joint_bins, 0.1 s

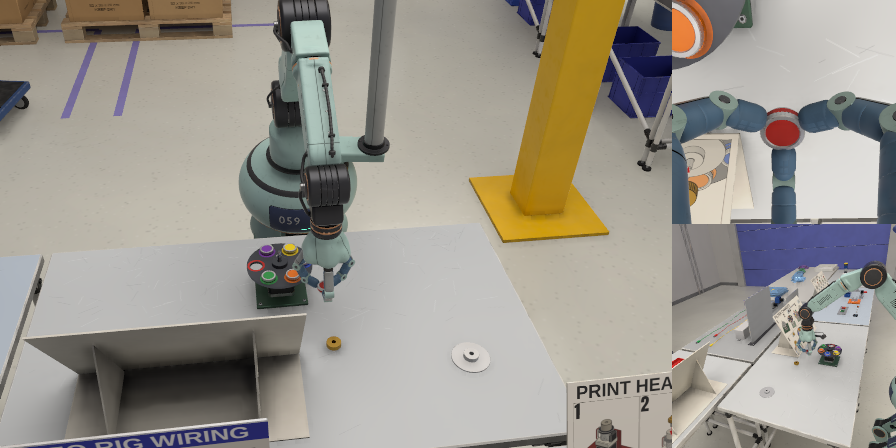R joints -8 25 95 -1 52 -57, 502 76 92, 1 0 -100, 40 92 0, 25, tips 0 -22 132, 18 9 132, -18 10 131. Torso joints 268. Base. Camera 1454 64 990, -79 2 -61, 1 100 2

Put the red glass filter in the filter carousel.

136 120 137 129 127 120 19 128 128 128 128 128 128 128 128 128 128 128 128 128
